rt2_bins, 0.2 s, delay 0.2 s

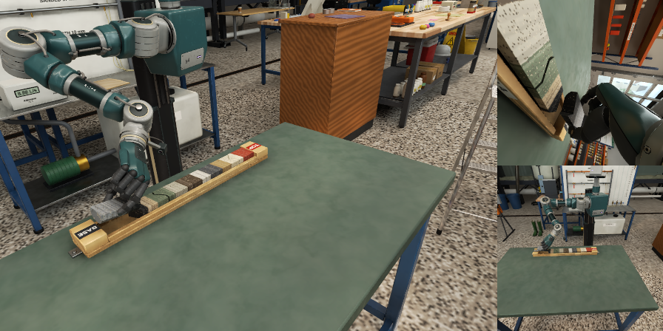R 331 -603 75, -21 -76 -62, 96 -26 -1, 30, tips 16 15 124, 16 75 125, 6 45 63, -10 43 56, -22 42 51. Base. Camera 890 -988 504, -43 76 -49, 88 48 -3

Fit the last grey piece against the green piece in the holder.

0 129 131 126 127 129 128 217 128 128 128 128 128 128 128 128 128 128 128 128 128 128 128 128 128 128
